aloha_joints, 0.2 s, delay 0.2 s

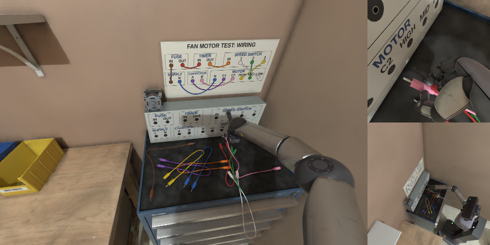R joints 102 27 56 61 93 51 -50, 696 -158 1004, 41 52 -75, 21 -85 -48, 2, tips 14 28 90, 17 47 91, 5 38 52, -8 37 47. Torso joints 845. Base. Head 6 38. Camera 138 7 1531, 78 8 -62, 10 -100 0
[1.789, 0.476, 0.971, 1.060, 1.627, 0.894, -0.869, 0.03, 0.014, 0.028, 0.090, 0.017, 0.047, 0.091, 0.005, 0.038, 0.052, -0.008, 0.037, 0.047, 0.845, 0.000, 0.000, 0.000, 0.099, 0.661]

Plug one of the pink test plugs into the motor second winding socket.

[1.789, 0.475, 0.971, 1.059, 1.627, 0.893, -0.870, 0.00, 0.014, 0.034, 0.087, 0.017, 0.041, 0.088, 0.006, 0.038, 0.052, -0.008, 0.037, 0.047, 0.845, 0.000, 0.000, 0.000, 0.098, 0.661]
